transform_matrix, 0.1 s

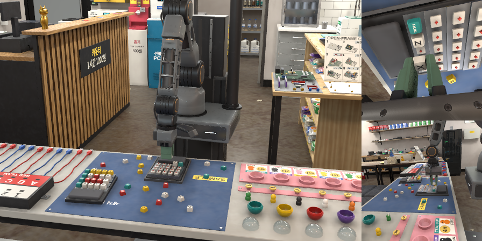R 368 4 58, 0 0 -100, 100 9 0, 17. Base. Camera 1700 434 651, -91 -26 -31, -28 96 0
matrix: -0.094 0.996 0.003 0.368 0.996 0.094 0.000 0.004 0.000 0.003 -1.000 0.058; gripper: 0.017
base: 0.000 0.000 0.000

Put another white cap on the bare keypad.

matrix: -0.093 0.996 0.003 0.368 0.996 0.093 0.000 0.004 0.000 0.003 -1.000 0.049; gripper: 0.013
